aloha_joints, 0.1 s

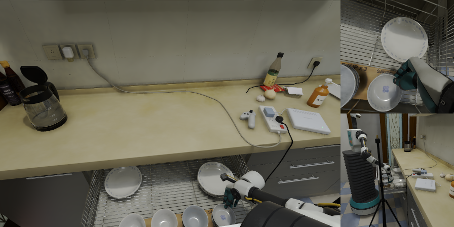R joints -32 49 86 55 -41 47, 183 -495 654, -18 51 -84, 60 -62 -50, 0, tips 14 42 124, 17 55 125, 3 52 124, -12 47 120, -28 51 109. Torso joints 373. Base. Head -38 37. Camera 68 -59 1487, 62 -49 -62, -61 -79 1
[-0.566, 0.863, 1.495, 0.967, -0.720, 0.813, 0.00, 0.014, 0.042, 0.124, 0.017, 0.055, 0.125, 0.003, 0.052, 0.124, -0.012, 0.047, 0.120, -0.028, 0.051, 0.109, 0.373, 0.000, 0.000, 0.000, -0.661, 0.644]

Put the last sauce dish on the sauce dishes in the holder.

[-0.566, 0.864, 1.495, 0.969, -0.721, 0.813, 0.00, 0.014, 0.045, 0.123, 0.017, 0.053, 0.124, 0.003, 0.052, 0.124, -0.012, 0.047, 0.120, -0.028, 0.052, 0.109, 0.373, 0.000, 0.000, 0.000, -0.660, 0.644]
